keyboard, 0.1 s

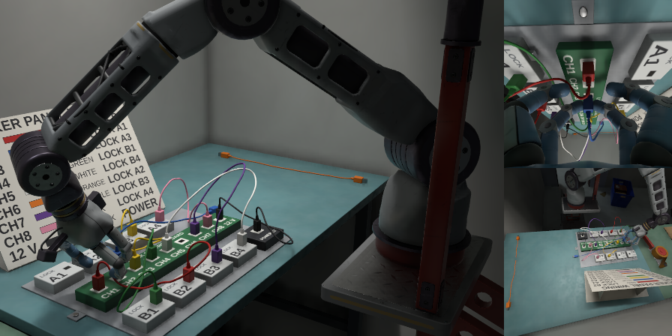R -247 480 911, 25 87 42, -85 0 53, 46, tips 18 -31 130, 18 31 129, -18 13 144, -18 -14 145. Base. Camera 533, 0 31 95, 100 -1 0

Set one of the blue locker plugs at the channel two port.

-
